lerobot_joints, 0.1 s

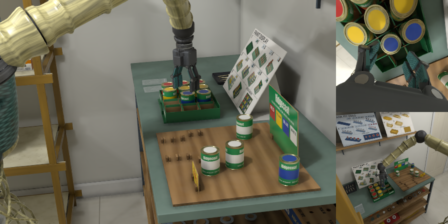R joints 113 11 39 79 -52 -55 32, 863 -33 971, 0 -1 -100, 22 -98 1, 71. Torso joints 733. Base. Camera -254 -1405 1574, 55 74 -37, 79 -61 -5
{"j1.pos": 113.4, "j2.pos": 10.8, "j3.pos": 39.3, "j4.pos": 78.9, "j5.pos": -51.8, "j6.pos": -55.1, "j7.pos": 32.1, "grip.pos": 64, "t1.pos": 733.5, "forward.pos": 0.0, "left.pos": 0.0, "turn_left.pos": 0.0}

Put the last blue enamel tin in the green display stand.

{"j1.pos": 116.7, "j2.pos": 14.5, "j3.pos": 38.0, "j4.pos": 82.7, "j5.pos": -51.7, "j6.pos": -55.2, "j7.pos": 34.2, "grip.pos": 64, "t1.pos": 733.9, "forward.pos": 0.2, "left.pos": 0.0, "turn_left.pos": 0.0}
